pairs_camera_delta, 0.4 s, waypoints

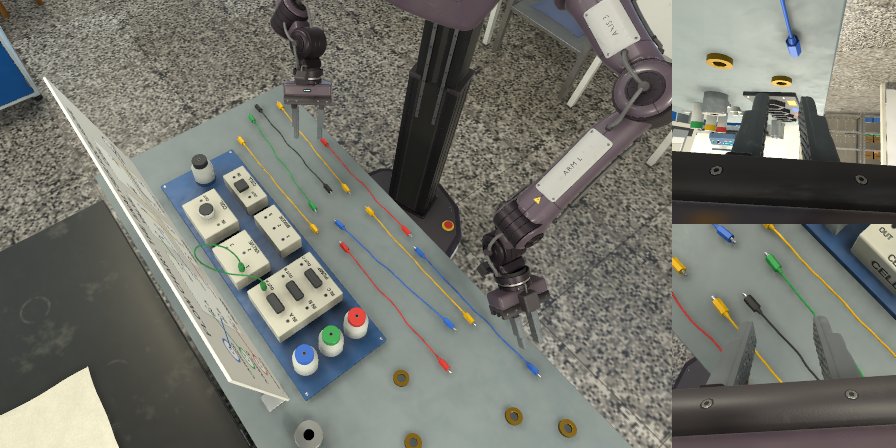R -68 -222 1188, -2 90 43, -100 -3 1, 46. L 395 235 989, 31 93 17, 91 -35 22, 23. Base. Camera 1046, 1 -52 -85

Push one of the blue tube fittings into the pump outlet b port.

R: position x=+0 y=+0 z=+1 | L: position x=+20 y=+63 z=+42 rotation rx=-0.2 ry=-6.5 rz=-11.3 | base forward=+0 left=+0 turn_left=+0.0
